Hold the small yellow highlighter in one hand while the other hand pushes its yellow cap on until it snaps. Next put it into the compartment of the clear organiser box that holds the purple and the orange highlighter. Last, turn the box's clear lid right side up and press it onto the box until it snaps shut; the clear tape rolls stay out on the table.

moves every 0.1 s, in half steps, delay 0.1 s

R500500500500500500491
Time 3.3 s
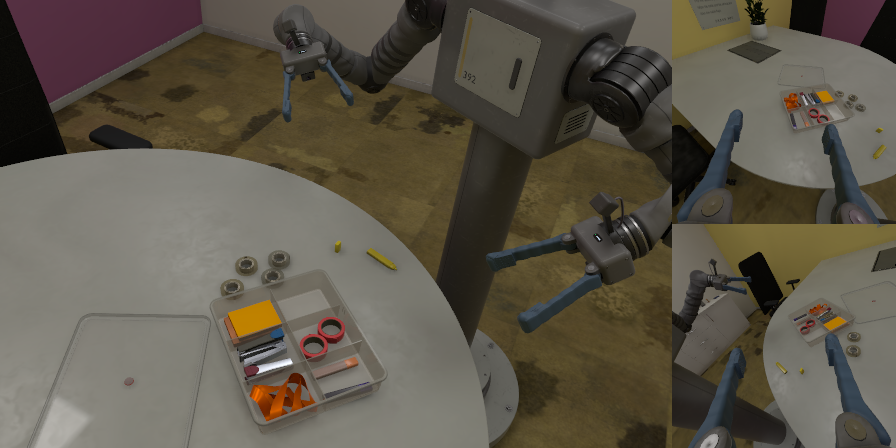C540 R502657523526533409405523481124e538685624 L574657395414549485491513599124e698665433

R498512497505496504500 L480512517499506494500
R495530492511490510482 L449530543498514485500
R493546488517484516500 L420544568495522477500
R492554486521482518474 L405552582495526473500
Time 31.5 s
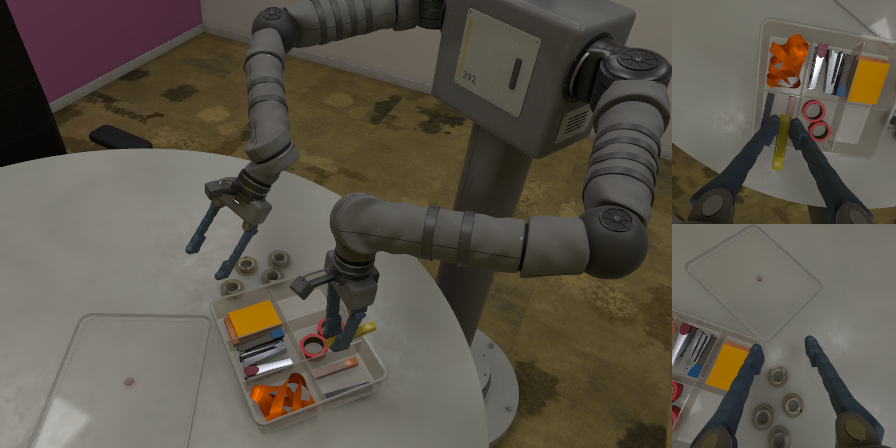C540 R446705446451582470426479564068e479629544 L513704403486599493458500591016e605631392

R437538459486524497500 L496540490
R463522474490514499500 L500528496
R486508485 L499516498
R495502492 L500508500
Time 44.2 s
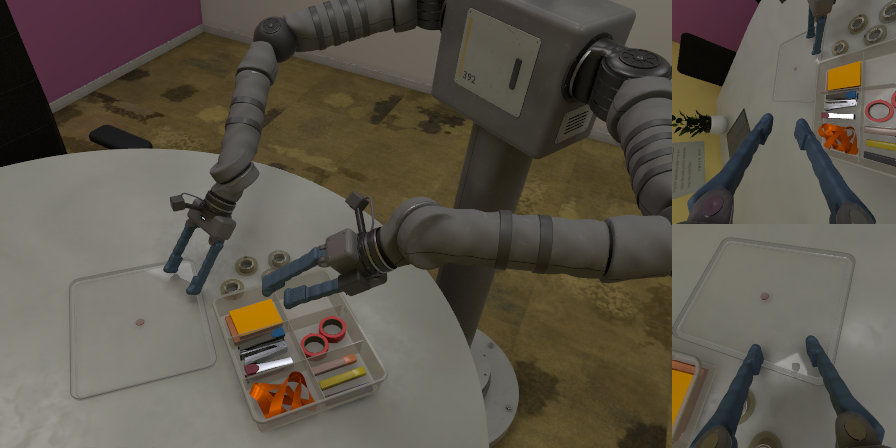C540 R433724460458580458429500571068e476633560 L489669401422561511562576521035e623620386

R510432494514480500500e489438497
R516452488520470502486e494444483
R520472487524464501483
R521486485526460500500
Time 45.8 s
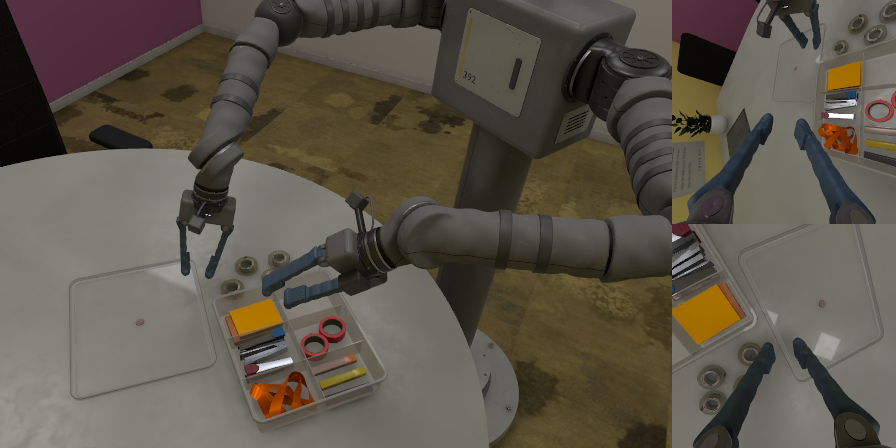C540 R446712451482597486404479483024e481615535 L489669401422561511562576521035e623620386

R517492489524464501500
R512494493517474501500
R508496495512482500500
hold
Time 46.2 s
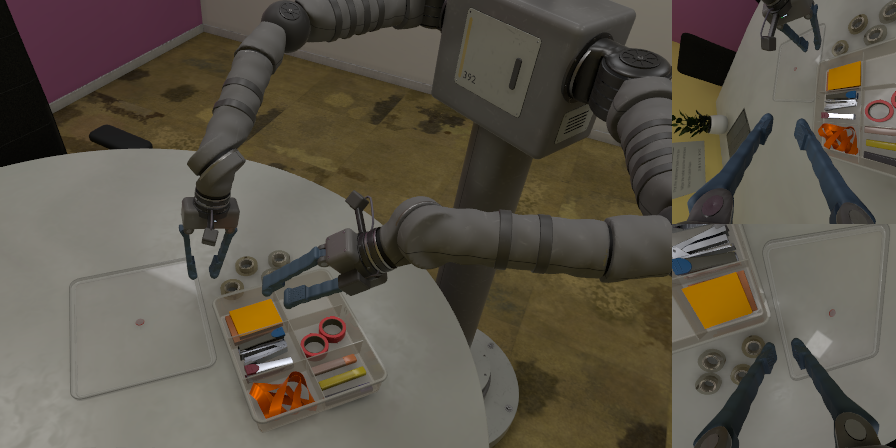C540 R448711450483598493407481468024e485615528 L489669401422561511562576521035e623620386

R502500499503496501500
hold
hold
hold
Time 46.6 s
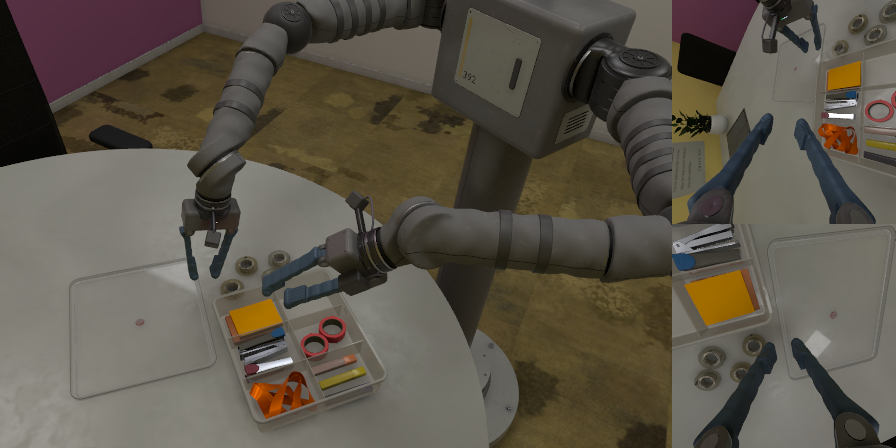C540 R448711450483598494408482466024e485615527 L489669401422561511562576521035e623620386

R496532500500500500492
R492564498500500500488
R492584498
R492582498
R493568497
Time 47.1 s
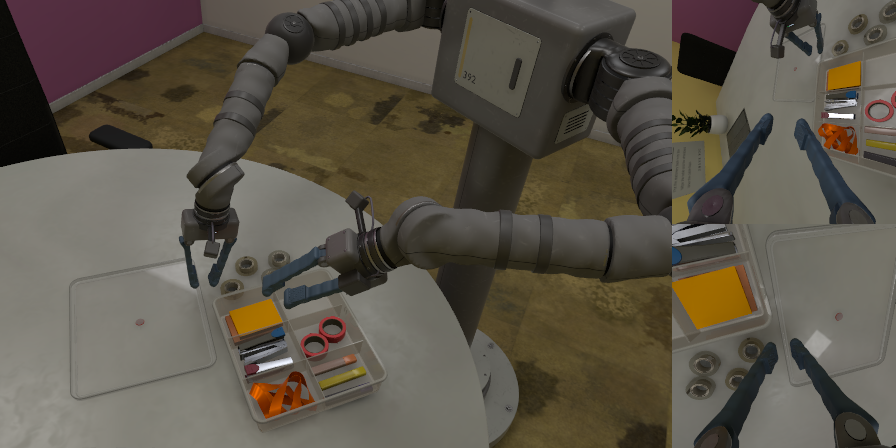C540 R447720450483598494408482466012e488624524 L489669401422561511562576521035e623620386

R494556499
R496536498
hold
hold
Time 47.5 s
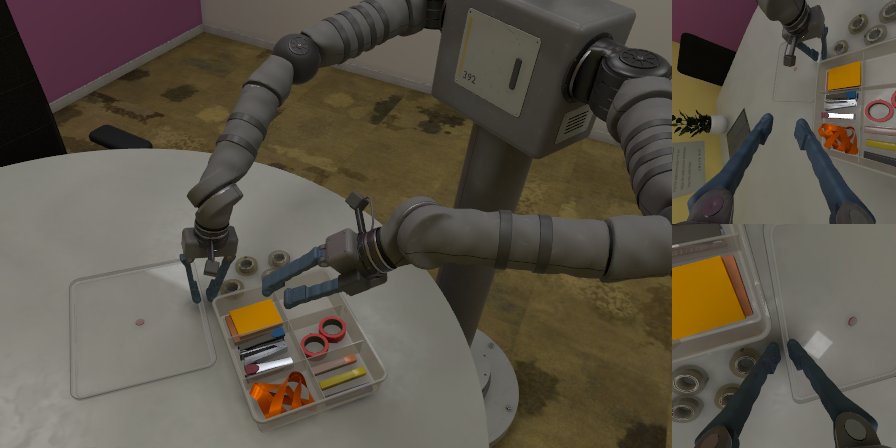C540 R446729450483598494408482466012e490630522 L489669401422561511562576521035e623620386

hold
hold
R500502500
R500504500
R500508500
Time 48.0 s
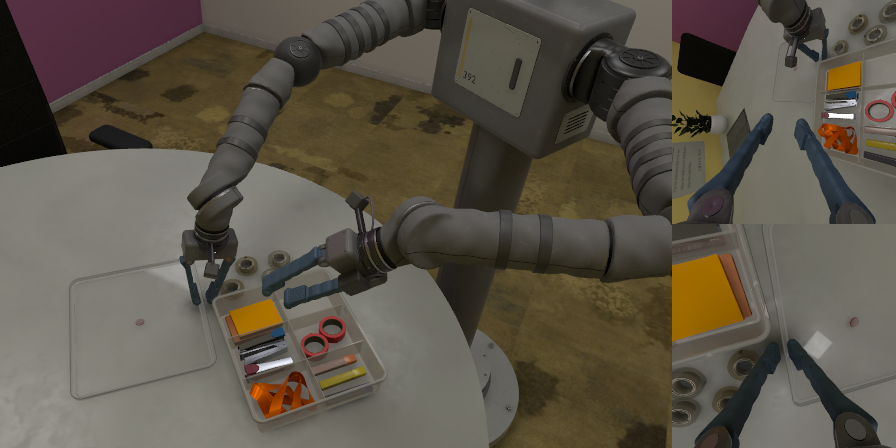C540 R446729449483598494408482466012e490630522 L489669401422561511562576521035e623620386

R502508499
R500510500
R500510500
R500510500
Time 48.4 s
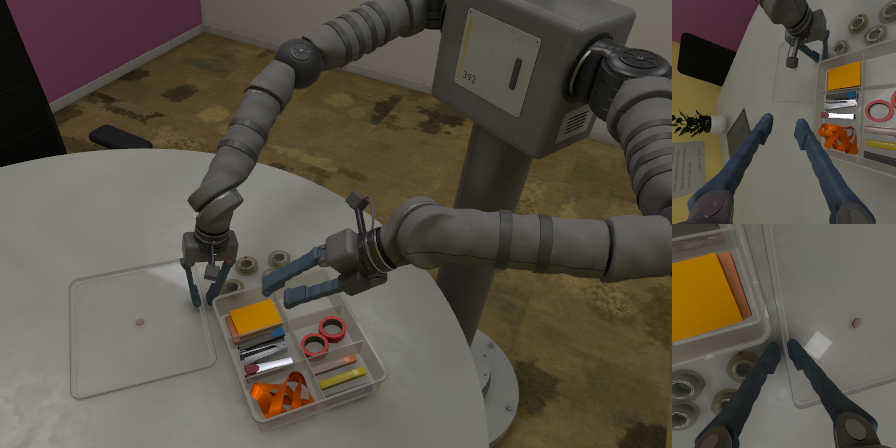C540 R446731449483598494408482466012e491631521 L489669401422561511562576521035e623620386

R500500500
hold
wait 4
R500502500500502500488
hold
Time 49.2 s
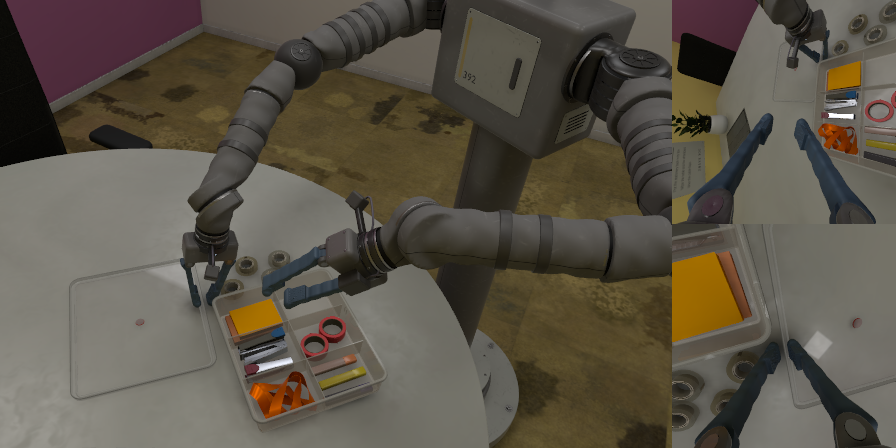C540 R446731449483598494408482466012e491631521 L489669401422561511562576521035e623620386

hold
R500504500
R500504500
R500504500
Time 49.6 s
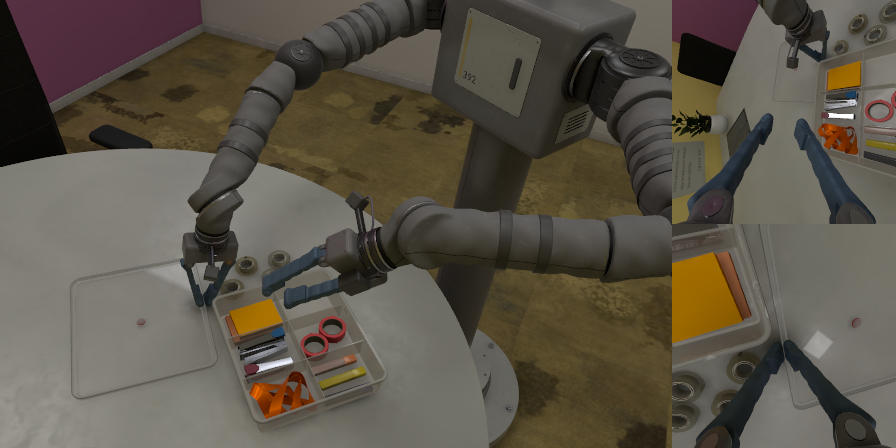C540 R446731449483598494407482467000e491631521 L489669401422561511562576521035e623620386

R500506500
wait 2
R500504500
R497486499
R493464497
R490436495501500494500
R491422494504502488500
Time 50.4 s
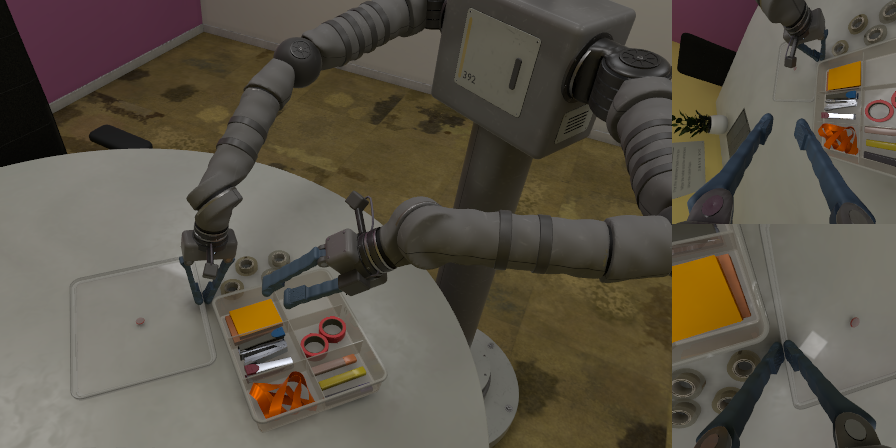C540 R446726449483598494407482467000e490629522 L489669401422561511562576521035e623620386

R503424489506508482500
R521434485506514480500
R537446480506520480500
R549456477506524482500
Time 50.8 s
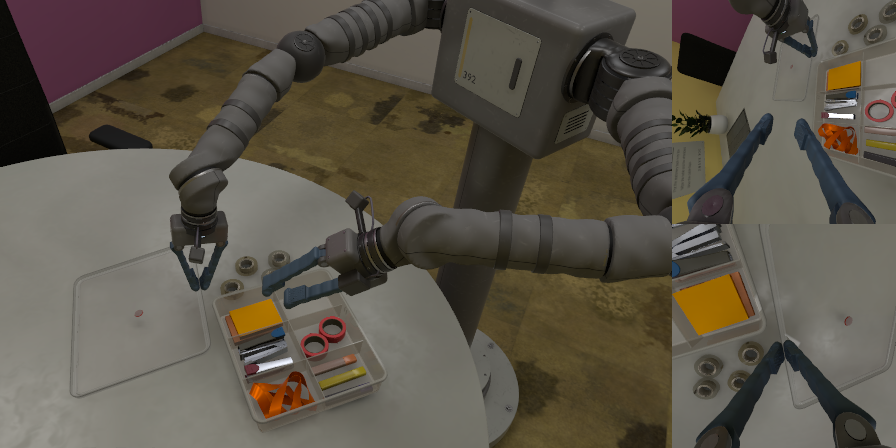C540 R448715447494600498404493473000e493625516 L489669401422561511562576521035e623620386

R555466475505528485500
R557470474503530486500 L499502503
R556474472502530487500 L491514512497508502500
R552474474502530487500 L484528524492516505500
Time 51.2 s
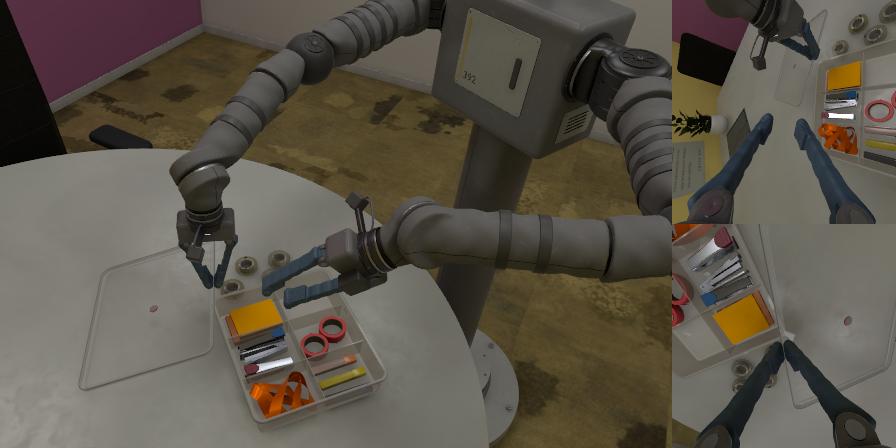C540 R457710443502600500401502489000e497623512 L489669402422561511562576520035e622620386

R550476474500530488500 L478540533490522506500
R548476475501530490500 L474544535488524507500
R545476477500530488500 L474544537488524507500
R542478476500530488500 L474546537487524510500
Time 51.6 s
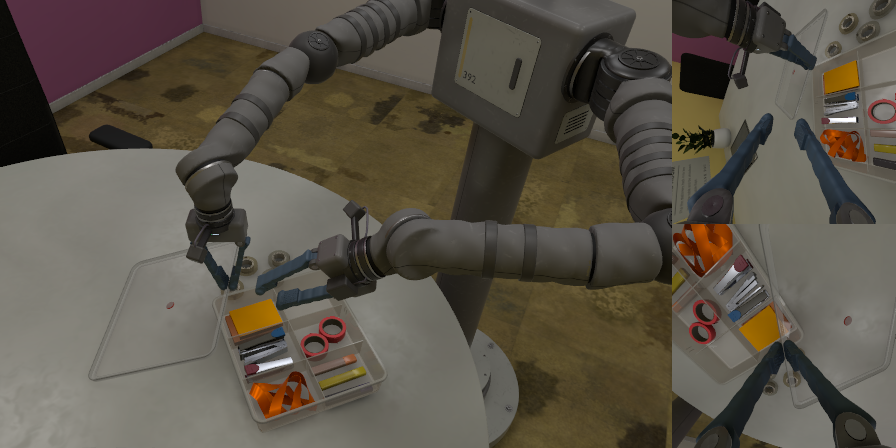C540 R465706439508600500401508506000e499621510 L485676407421559517561579507035e618625387

R538478478497530488500 L474544537487524510500
R536476478497530488500 L474546537489524509500
R531474481497530488500 L474544537488524507500
R524470482496530486500 L476544536488524507500
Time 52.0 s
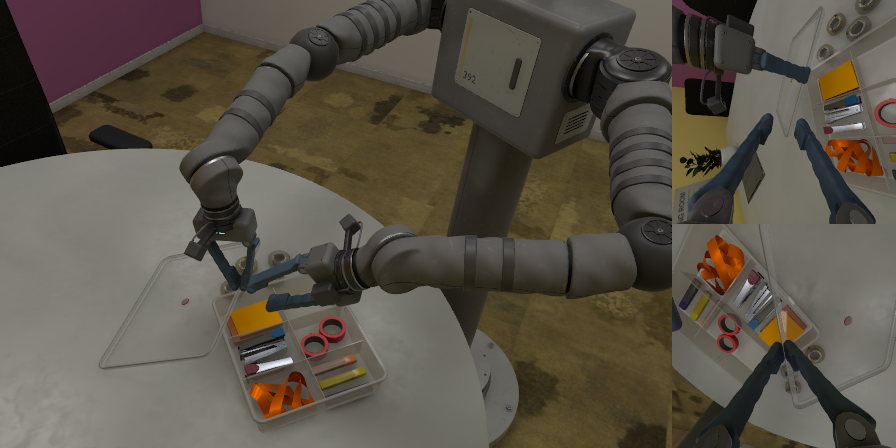C540 R471702435515599496404515523000e498620510 L480683413421557524557582493035e613630389

R518468487496526486500 L479542534488522507500
R507468493495520484500 L480536529490520506500
R502476496497514488500 L484528524493514504500
R502482499496510490500 L489518516495510503500
